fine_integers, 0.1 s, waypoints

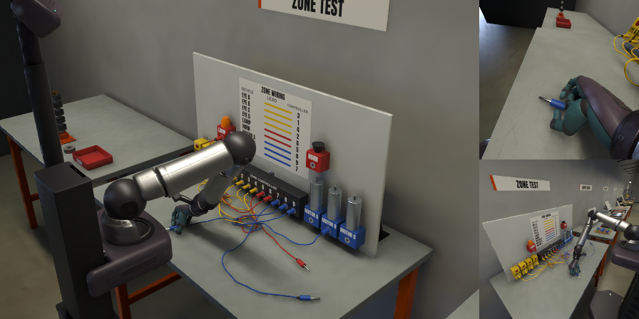R 356 264 -3, -44 16 -88, 33 94 0, 14, tips 17 27 107, 17 67 108, 6 44 74, -10 40 66, -21 40 60. Base. Camera -448 -1127 1077, 56 70 -45, 77 -64 -2
35611,26407,-252,-4436,-26192,-1144,1369,1685,2676,10651,1723,6710,10780,641,4381,7400,-964,4048,6632,-2102,3957,5967,0,0,0

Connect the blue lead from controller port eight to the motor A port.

35585,26384,-218,-4278,-26288,-1108,635,1783,3163,10649,1818,6231,10778,640,4389,7418,-969,4064,6630,-2082,3953,5975,0,-41,0
